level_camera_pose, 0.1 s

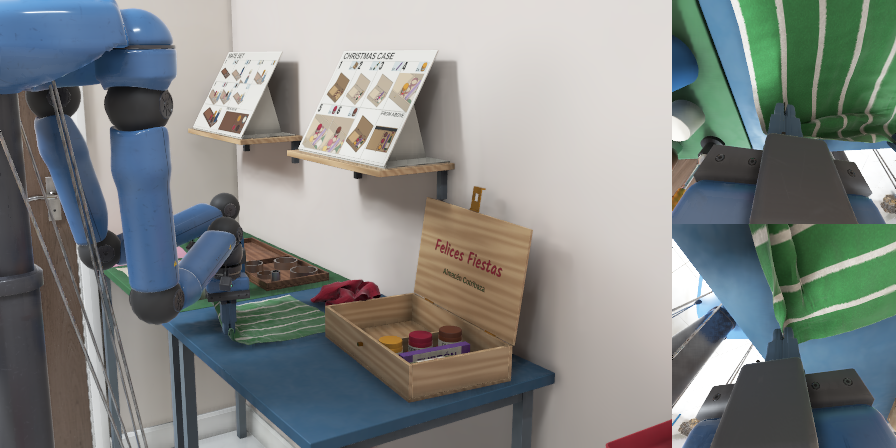R -253 620 1731, 0 100 0, 96 0 29, 3. L -280 604 1946, 1 100 1, 25 1 -97, 3. Base. Camera 662, 0 21 98, 100 1 0
R437655683500600500596500529003 L430651736501600501525501403003 B500500500

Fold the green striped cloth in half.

R437652683500600500595500532000 L429648737500600501529501404006
